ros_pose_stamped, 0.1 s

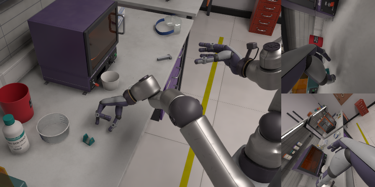R 346 -204 344, 97 17 -19, 15 -98 -15, 106, tips 16 -12 136, 28 115 137, 5 116 138, -18 116 134. L 639 5 28, 7 64 -76, -100 0 -10, 25, tips 17 -18 137, 25 -84 138, 6 -36 98, -11 -31 88. Camera 194 638 885, 31 -68 -67, -90 -43 3
right_pose: {position: {x: 0.3459, y: -0.2037, z: 0.3439}, orientation: {x: -0.772, y: -0.009, z: -0.627, w: 0.105}}
right_gripper: {position: 0.1056}
right_thumb: {thumb_x: 0.0164, thumb_y: -0.0121, thumb_z: 0.1357}
right_index: {index_x: 0.0284, index_y: 0.1147, index_z: 0.1373}
right_middle: {middle_x: 0.0055, middle_y: 0.1158, middle_z: 0.1379}
right_ring: {ring_x: -0.0176, ring_y: 0.1158, ring_z: 0.1339}
left_pose: {position: {x: 0.6388, y: 0.0046, z: 0.0279}, orientation: {x: -0.676, y: 0.651, z: 0.210, w: 0.274}}
left_gripper: {position: 0.0254}
left_thumb: {thumb_x: 0.0166, thumb_y: -0.0182, thumb_z: 0.1367}
left_index: {index_x: 0.0255, index_y: -0.0841, index_z: 0.1380}
left_middle: {middle_x: 0.0055, middle_y: -0.0362, middle_z: 0.0984}
left_ring: {ring_x: -0.0109, ring_y: -0.0306, ring_z: 0.0880}

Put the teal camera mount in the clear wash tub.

right_pose: {position: {x: 0.3458, y: -0.2037, z: 0.3438}, orientation: {x: -0.772, y: -0.009, z: -0.627, w: 0.105}}
left_pose: {position: {x: 0.6391, y: 0.0060, z: 0.0304}, orientation: {x: -0.676, y: 0.651, z: 0.210, w: 0.274}}
left_gripper: {position: 0.0253}
left_thumb: {thumb_x: 0.0167, thumb_y: -0.0183, thumb_z: 0.1372}
left_index: {index_x: 0.0253, index_y: -0.0838, index_z: 0.1384}
left_middle: {middle_x: 0.0055, middle_y: -0.0360, middle_z: 0.0976}
left_ring: {ring_x: -0.0109, ring_y: -0.0306, ring_z: 0.0881}
